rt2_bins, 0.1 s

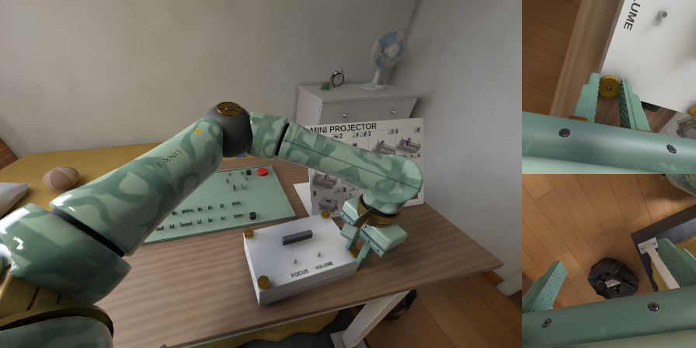R 402 -442 980, 0 0 -100, -56 83 0, 110. L 519 20 884, 0 0 -100, 53 85 0, 24. Base. Head 36 35. Camera 184 51 1285, 66 47 -58, 58 -81 0

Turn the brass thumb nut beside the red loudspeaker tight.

0 128 128 128 128 128 128 0 128 128 128 128 128 82 255 128 128 128 128 128
